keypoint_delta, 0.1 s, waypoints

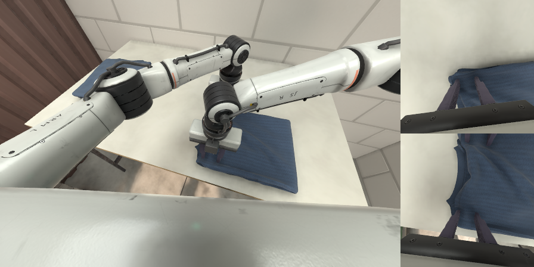R 39 441 187, 0 100 0, 96 0 -27, 44. L 94 445 387, -1 100 0, 96 1 -27, 44. Base. Head 3 57. Camera 467, 0 84 54, 100 0 0

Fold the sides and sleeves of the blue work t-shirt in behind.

R504501500509501497490500503 L503503499491500503510500497 B500500500 E501500
